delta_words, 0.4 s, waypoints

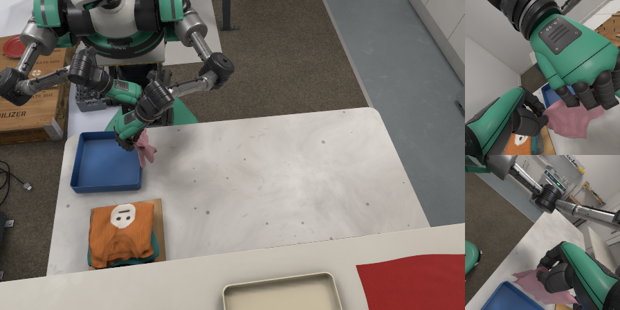R -295 879 726, 0 100 -1, 99 0 16, 0, tips 16 44 122, 20 58 125, 4 57 124, -12 53 122, -28 55 110. L -281 879 606, -1 100 -1, 99 1 15, 0, tips 16 -45 122, 19 -60 126, 4 -57 125, -13 -52 122, -28 -55 109. Base. Camera 1093, 1 85 53, 100 -2 0

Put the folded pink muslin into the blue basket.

R right 11 down 27 cw 1t504523488i500483493m500494497r500500500 L right 10 down 27 cw 1 tipright 2t503475487i501519493m500508497r500499500l500500500 B500500500
